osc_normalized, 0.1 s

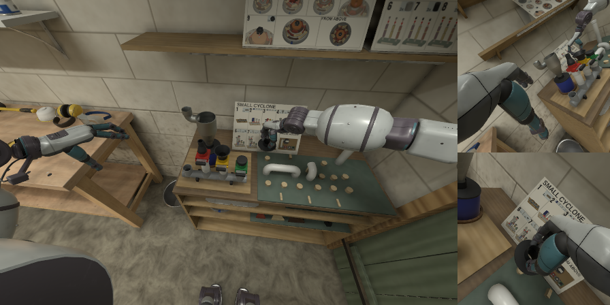R 728 -138 167, 1 0 -100, 92 40 1, 38, tips 21 29 153, 30 88 155, 5 88 154. L 444 481 335, 36 -20 -91, -79 45 -41, 119, tips 21 14 152, 30 -130 154, 6 -130 154. Base. Camera 120 8 755, 65 7 -75, 11 -99 0

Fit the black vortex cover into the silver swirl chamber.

[-0.012, 0.100, 0.105, 0.002, -0.004, 0.013, 0.61, 0.000, 0.000, 0.000, -0.001, 0.006, 0.003, 0.000, 0.000, 0.000, 0.000, 0.000, 0.000, 0.000, 0.000, 0.000, -1.00, 0.000, 0.000, 0.000, 0.000, 0.000, 0.000, 0.000, 0.000, 0.000, 0.000, 0.000, 0.000]
